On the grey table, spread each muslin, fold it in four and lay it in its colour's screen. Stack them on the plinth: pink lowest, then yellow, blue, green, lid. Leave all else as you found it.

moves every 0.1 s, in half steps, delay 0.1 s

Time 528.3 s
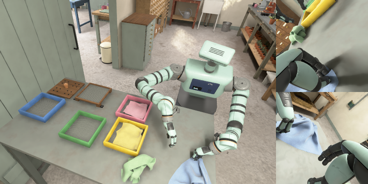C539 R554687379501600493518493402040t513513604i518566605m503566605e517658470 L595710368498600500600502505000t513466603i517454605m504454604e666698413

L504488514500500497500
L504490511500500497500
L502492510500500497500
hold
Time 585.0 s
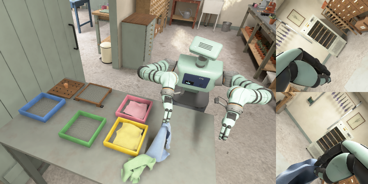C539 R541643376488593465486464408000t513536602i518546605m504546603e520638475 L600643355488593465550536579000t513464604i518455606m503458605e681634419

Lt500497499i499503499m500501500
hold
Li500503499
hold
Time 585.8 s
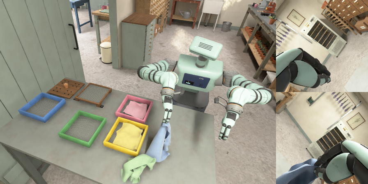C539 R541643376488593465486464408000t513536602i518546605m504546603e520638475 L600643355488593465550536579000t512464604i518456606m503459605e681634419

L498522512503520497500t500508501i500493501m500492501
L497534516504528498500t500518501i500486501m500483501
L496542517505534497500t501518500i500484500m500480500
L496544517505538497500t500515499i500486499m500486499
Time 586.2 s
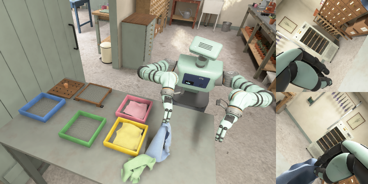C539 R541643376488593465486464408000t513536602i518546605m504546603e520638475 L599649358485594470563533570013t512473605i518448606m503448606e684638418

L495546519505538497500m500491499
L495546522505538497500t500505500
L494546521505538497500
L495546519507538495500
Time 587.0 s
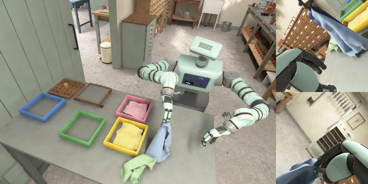C539 R541643376488593465486464408000t513536602i518546605m504546603e520638475 L596671365478597488594524526037t513485605i518437605m503436605e685653416

L496522512504520498500
L499508507502512501500
L501502506500504500500
hold
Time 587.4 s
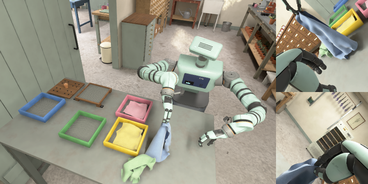C539 R541643376488593465486464408000t513536602i518546605m504546603e520638475 L595676367478597493597522514037t513485605i518437605m503436605e683658415

hold
hold
R503492503 L506496505504492501500
R505488504 L511496509509484505500
R508482506499498502500 L516494513514476509500
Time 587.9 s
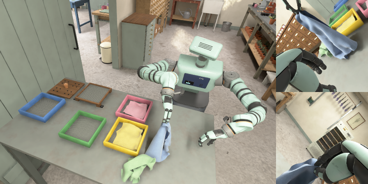C539 R541642376488593465486464408000t513536602i518546605m504546603e520638475 L596676368478597494596523518037t513485605i518437605m503436605e685658415

R509480508497498503500 L519494515515472510500
R507478508496498502500 L519494518517470511500
R507478508 L519494518518468512500e538492507
R507478508499498502500 L519496518518470512500
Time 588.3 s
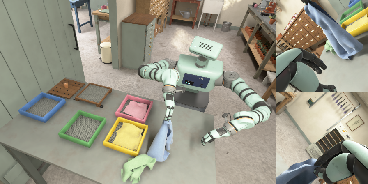C539 R542638377487592463488462408000t513536602i518546605m504546603e520636476 L599675371471596500587526541037t513485605i518437605m503436605e695656417

R508478506499498502500 L520496516518470512500
R508478506497498500500 L520496516518470509500
R507478508 L519494518518470509500
R507480508499500502500 L519494518520470511500
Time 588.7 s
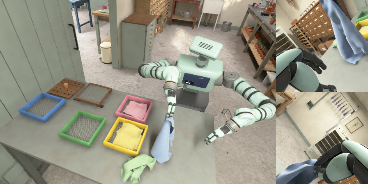C539 R544635377487592462489461409000t513536602i518546605m504546603e521635476 L603675374464593505575526561037t513485605i518437605m503436605e701655419

R507478508497498503500 L519496518518468512500
R508478506 L517496517517468511500
R508478506497498500500 L517494517518470509500
R507478508 L519494518520470511500
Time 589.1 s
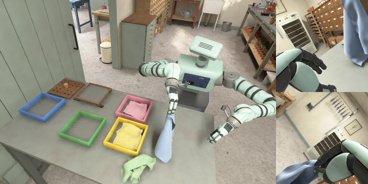C539 R545630378486591461491459409000t513536602i518546605m504546603e522632476 L607674377453588508552521583037t513485605i518437605m503436605e709652422

R507480508497498503500 L519496518520470511500
R507480508 L518496519517470511500
R507478508 L519496518517468511500
R507478508497498500500 L519496518518468509500
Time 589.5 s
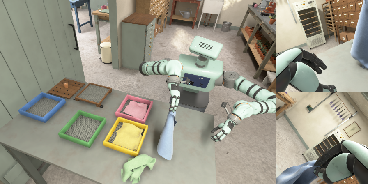C539 R546627379486590459492458410000t513536602i518546605m504546603e522631476 L611674381445583508533513593037t513485605i518437605m503436605e713650424

R509478508496498502500 L516496518518470509500
R511480512497498503500 L513494516515476510500
R515484517499498502500 L511494512511484506500
R522486523499498502500 L505496507506492502500
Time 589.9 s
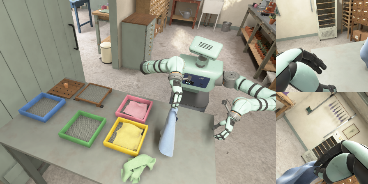C539 R548622380485589458494456410000t513536602i518546605m504546603e523629476 L614673384437578505511502599037t513485605i518437605m503436605e716649426

R526490529499496502500
R527490530500496500500 L500498503
R526490529502496501500
R527490530500496503500
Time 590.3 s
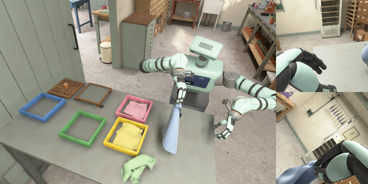C539 R554621385485589456497456410000t513536602i518546605m504546603e522628478 L615673384436577505507500600037t513485605i518437605m503436605e716648426

R529490531
R529490528502496501500
R529490528502496501500
R527492530502496501500
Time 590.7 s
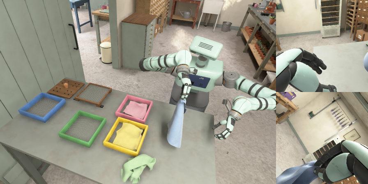C539 R561619392485589456500456410000t513536602i518546605m504546603e522625479 L615673384436577505507500600037t513485605i518437605m503436605e716648426

R526490529500496503500
R527490530499496502500
R527490530
R521492522502498501500
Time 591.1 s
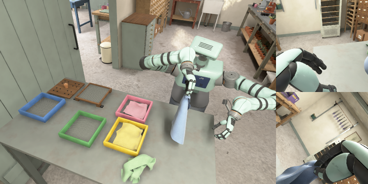C539 R567617398485588455503455411000t513536602i518546605m504546603e522623480 L615673384436577505507500600037t513485605i518437605m503436605e716648426

R515494517502498501500
hold
hold
hold
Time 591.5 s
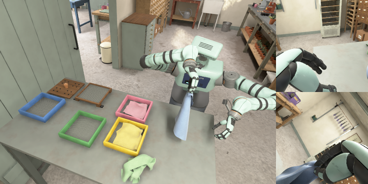C539 R570617400484588456504456410000t513536602i518546605m504546603e523622481 L615673384436577505507500600037t513485605i518437605m503436605e716648426

hold
hold
hold
hold
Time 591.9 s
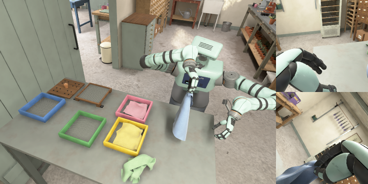C539 R570617400484588456504456410000t513536602i518546605m504546603e523622481 L615673384436577505507500600037t513485605i518437605m503436605e716648426

hold
hold
hold
hold
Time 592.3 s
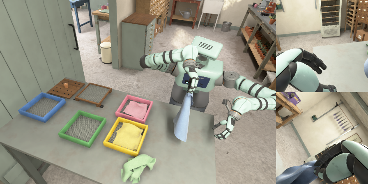C539 R570617400484588456504456410000t513536602i518546605m504546603e523622481 L615673384436577505507500600037t513485605i518437605m503436605e716648426

hold
hold
hold
hold
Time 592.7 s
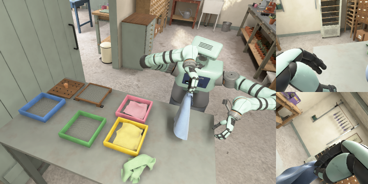C539 R570617400484588456504456410000t513536602i518546605m504546603e523622481 L615673384436577505507500600037t513485605i518437605m503436605e716648426

hold
hold
hold
hold
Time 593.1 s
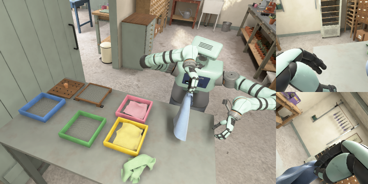C539 R570617400484588456504456410000t513536602i518546605m504546603e523622481 L615673384436577505507500600037t513485605i518437605m503436605e716648426

hold
hold
hold
hold
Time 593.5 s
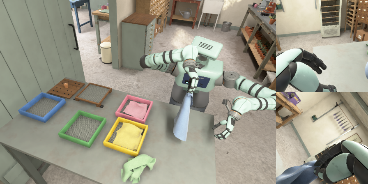C539 R570617400484588456504456410000t513536602i518546605m504546603e523622481 L615673384436577505507500600037t513485605i518437605m503436605e716648426

hold
hold
hold
hold
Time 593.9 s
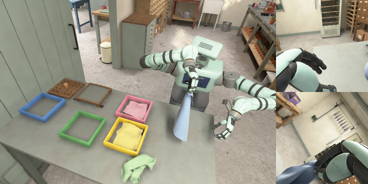C539 R570617400484588456504456410000t513536602i518546605m504546603e523622481 L615673384436577505507500600037t513485605i518437605m503436605e716648426

hold
hold
hold
hold
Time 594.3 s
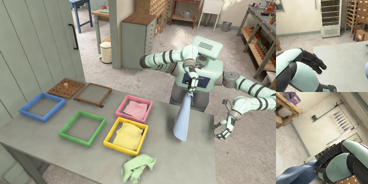C539 R570617400484588456504456410000t513536602i518546605m504546603e523622481 L615673384436577505507500600037t513485605i518437605m503436605e716648426

hold
hold
hold
hold
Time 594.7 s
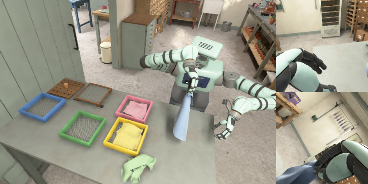C539 R570617400484588456504456410000t513536602i518546605m504546603e523622481 L615673384436577505507500600037t513485605i518437605m503436605e716648426

R500496503500496503500 L499496502496504499500
R500496503502490504500 L497494500494508498500
R500496503502486507500 L496494502493512497500
R500496503502484507500 L494492501488516496500
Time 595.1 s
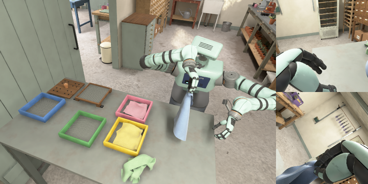C539 R570617400484588456512457410000t513536602i518546605m504546603e522623481 L614673384438578505513503599037t513485605i518437605m503436605e716649426

R499496504502482507500 L494492501488518496500
R499496504504482508500 L494494501489520494500
R500496503504482508500 L494494501489520494500
R500494503504482508500 L496492502488518496500
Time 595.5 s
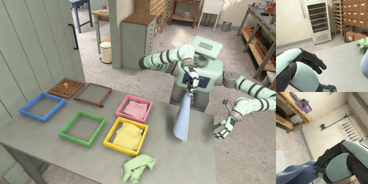C539 R570617400485589456524461411000t513536602i518546605m504546603e521624481 L614672384442581507526510596037t513485605i518437605m503436605e716649426

R500494503502482510500 L496492502488518496500
R500496503502482510500 L494492501488518496500
R500496503504482508500 L494494501488518496500
R499496504502482507500 L494494501488518496500
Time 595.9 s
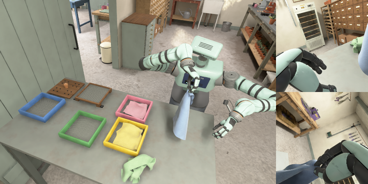C539 R570616400485589456539465415000t513536602i518546605m504546603e521625480 L613671383446584508539517590037t513485605i518437605m503436605e716650425

R499496504502482507500 L496492499488518496500
R499496502504482508500 L496494502489518494500
R499494502504482508500 L496494502489518494500
R500496503502482510500 L496492499488518496500
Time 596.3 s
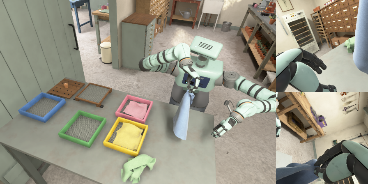C539 R570616400486589457554470421000t513536602i518546605m504546603e522627479 L612671383451587508554524581037t513485605i518437605m503436605e715650425

R500496503502482510500 L494492501488518496500
R500496503504482508500 L494494501488518496500
R499496504504482508500 L496494502488518496500e489500494
R499496504504482508500 L496494502488518496500
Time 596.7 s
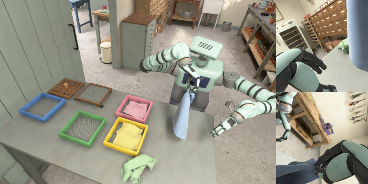C539 R570616400486589457565476428000t513536602i518546605m504546603e523627478 L611670382454589506564528571037t513485605i518437605m503436605e714651424

R500494503502482507500 L494492501488518496500
R500494503501482508500 L494492501489518494500
R500496503502484510500 L496494502489518494500
R500496503504484508500 L495494503488518496500
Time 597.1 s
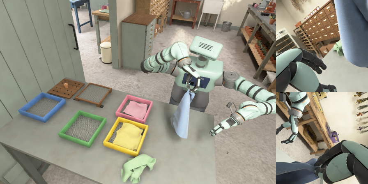C539 R570615400486589457577483439000t513536602i518546605m504546603e525627476 L610669382459591505576531557037t513485605i518437605m503436605e711652423

R499496504504482508500 L494492501487518494500
R500496503504482508500 L494492501487518494500
R500496503502482510500 L496494502488518496500
R500496503502482510500 L496494502489518494500
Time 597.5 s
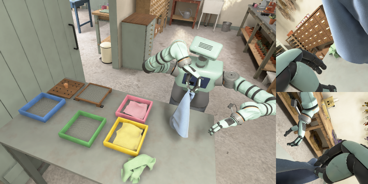C539 R570615400486589458585489448000t513536602i518546605m504546603e527626475 L609669382463593501583533545037t513485605i518437605m503436605e709653422

R500496503504482508500 L494494501489518494500
R499496504504482508500 L493494502488518496500
R499496504502482510500 L496494502488518496500
R502494504502484510500 L496492502488518496500
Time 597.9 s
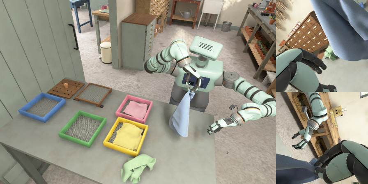C539 R570615400486590458592496461000t513536602i518546605m504546603e530625473 L608668381467594498590532530037t513485605i518437605m503436605e707654421

R500494503504484508500 L496492502488518496500
R500496503504482508500 L496494502489518494500
R499496504502482507500 L494494501489518494500
R499496504502484507500 L494494501488516496500
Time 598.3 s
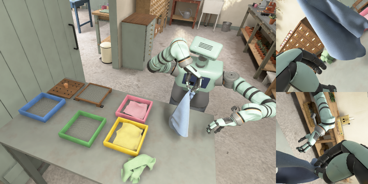C539 R570614400486590458596503473000t512536602i518546605m504546603e534623471 L607667381470595495594530514037t513485605i518437605m503436605e703655419

R500496503502486507500 L495494503490512497500
R502496504501490506500 L497494503494508498500
L500496503497506497500
hold
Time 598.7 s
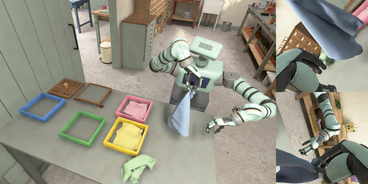C539 R570614400486590458598507483000t512536602i518546605m504546603e537622470 L606667381472596492596529504037t513485605i518437605m503436605e701655418

hold
hold
hold
hold
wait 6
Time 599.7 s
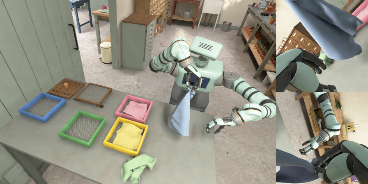C539 R570614400486590458598507482000t512536602i518546605m504546603e537622470 L606667381472596492596529503037t513485605i518437605m503436605e700655418

hold
hold
hold
hold
hold
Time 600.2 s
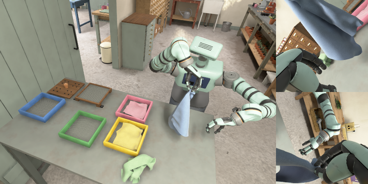C539 R570614400486590458598507482000t512536602i518546605m504546603e537622470 L606667381472596492596529503037t513485605i518437605m503436605e700655418

hold
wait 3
R499498504502496501500
R499498504502494504500
R499496504501492506500 L500496503
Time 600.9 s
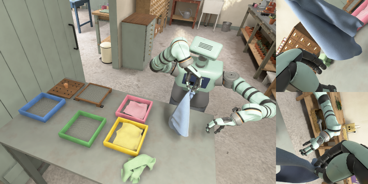C539 R570614400486590459598508484000t512536602i518546605m504546603e538621470 L606667381472596492596528503037t513485605i518437605m503436605e700655418

R499496504501490506500
R500498503501488506500
R500498503501488506500
R499498504502488507500
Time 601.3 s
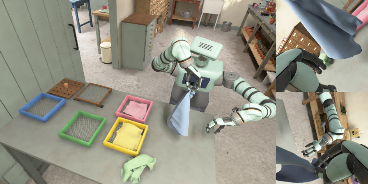C539 R570614400485590458599513492000t512536602i518546605m504546603e541620470 L606667381472596492596529503037t513485605i518437605m503436605e700655418

R499498504502488507500
R501498506501488506500
R501498506501488506500
R499498504501492506500
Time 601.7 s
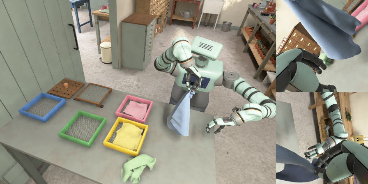C539 R570614400485589458599517502000t512536602i518546605m504546603e544618469 L607667381472596492596529503037t513485605i518437605m503436605e700655418

R499498504499494504500
hold
hold
hold
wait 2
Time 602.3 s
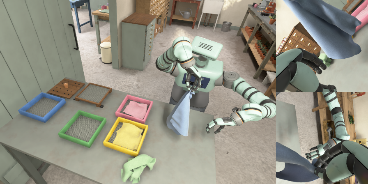C539 R570614400485589457598519506000t512536602i518546605m504546603e546617469 L606667381472596492596529503037t513485605i518437605m503436605e700655418

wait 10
R499498507
hold
hold
hold
hold
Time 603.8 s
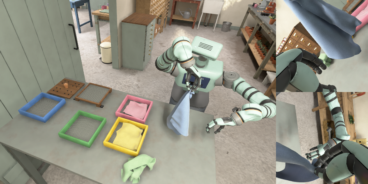C539 R569614400485589457598519506000t512536602i518546605m504546603e546617469 L606667381472596492596529503037t513485605i518437605m503436605e700655418

hold
hold
L498498506506494502500t500496500i500504500m500504500
L497498510512490504500i500502500m500501500
L496498515518486507500t500491499i499505500m501502500
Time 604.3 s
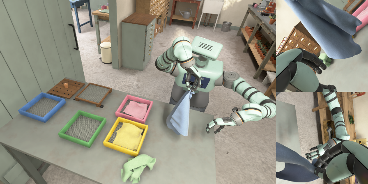C539 R569614400485589457598519506000t512536602i518546605m504546603e546617469 L606667381471596494595529507034t513484605i518438605m503438605e701655419

L493500518524482509500t500499500i499500500
L493502518525480510500t500495499i500503500m500502500
L493502518525482510500t500502500i501500500m500502500
L493500518525482510500
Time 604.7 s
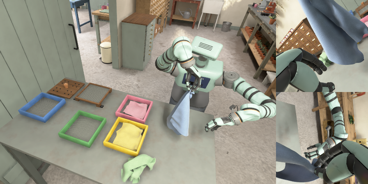C539 R570614400485589457598519506000t512536602i518546605m504546603e546617469 L605668384466594505592532523028t513480604i517440605m504439605e703655419

L493500518525480510500i500499500
L493502518525480510500
L493502518525482510500
L495502519525482507500
